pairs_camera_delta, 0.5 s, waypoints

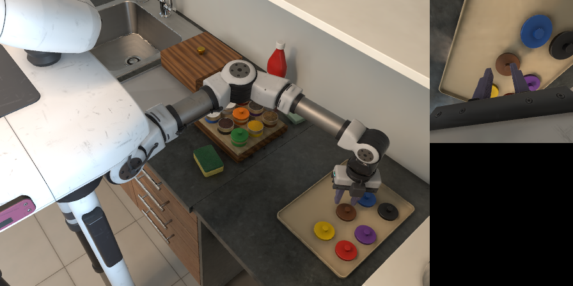R 363 157 1063, -1 67 74, 99 9 -6, 34. Base. Camera 951, 1 -67 -75

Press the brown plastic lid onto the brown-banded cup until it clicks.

position x=+10 y=+12 z=-4 rotation rx=+0.0 ry=+0.2 rz=-0.2 | base forward=+0 left=+0 turn_left=+0.0
